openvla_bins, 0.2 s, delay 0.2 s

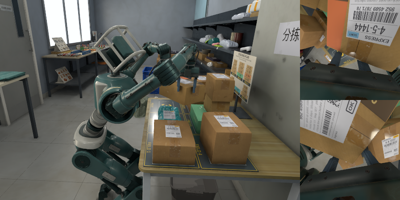R 192 -54 1041, -4 95 30, 98 9 -17, 70. L 131 -128 1248, 25 80 55, -77 51 -39, 44. Base. Camera 1307, 3 -94 -34

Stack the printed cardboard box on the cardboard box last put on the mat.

128 128 128 128 128 128 148 128 128 128 128 128 128 102 118 108 110
